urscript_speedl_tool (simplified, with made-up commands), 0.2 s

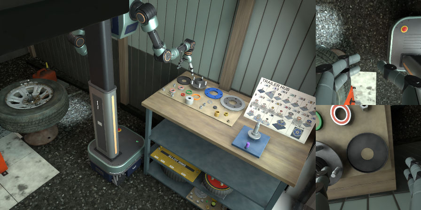R 290 1078 1847, 0 100 0, -70 0 71, 126, tips 0 -75 145, 12 74 147, -12 74 147. L -472 1310 1934, -11 99 6, 73 12 -67, 30, tips 0 24 145, 12 -23 147, -12 -23 147. Base. Camera 2028, 4 62 79, 100 -6 0

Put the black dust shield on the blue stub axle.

right: speedl(in_tool([0.009, -0.010, 0.119, 0.00, 0.00, 1.00]), a=5)
right: rq_move(0)
right: set_thumb([0.000, 0.000, 0.000])
right: set_index([0.000, 0.000, 0.000])
right: set_middle([0.000, 0.000, 0.000])
left: speedl(in_tool([0.002, 0.000, 0.000, 0.00, 0.00, 0.00]), a=5)
left: rq_move(195)
left: set_thumb([0.000, 0.000, 0.000])
left: set_index([0.000, 0.000, 0.000])
left: set_middle([0.000, 0.000, 0.000])
set_base([0.000, 0.000, 0.00])
